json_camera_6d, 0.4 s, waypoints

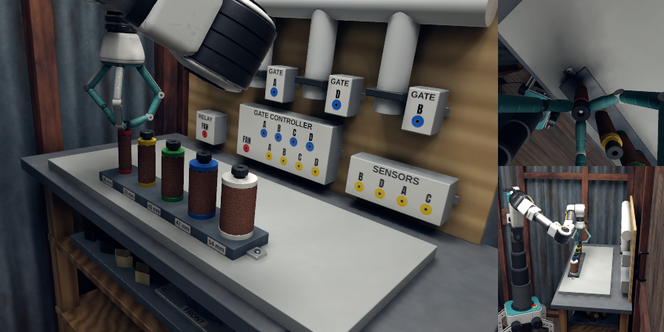R -253 -58 805, -8 94 32, 93 19 -32, 23, tips 0 -18 167, 16 9 167, -15 9 167. Base. Camera 1196, 7 -94 -32
{"arm": {"position": [-0.253, -0.058, 0.805], "rotation": [0.357, -0.273, 0.893, 0.931, 0.187, -0.315], "gripper": 0.023, "thumb": [0.000, -0.018, 0.167], "index": [0.016, 0.009, 0.167], "middle": [-0.015, 0.009, 0.167]}, "base": [0.000, 0.000, 0.000]}

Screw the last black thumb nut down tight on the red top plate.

{"arm": {"position": [-0.254, -0.058, 0.806], "rotation": [-0.452, -0.323, 0.832, 0.889, -0.081, 0.451], "gripper": 0.031, "thumb": [0.000, -0.022, 0.167], "index": [0.018, 0.011, 0.167], "middle": [-0.019, 0.011, 0.167]}, "base": [0.000, 0.000, 0.000]}
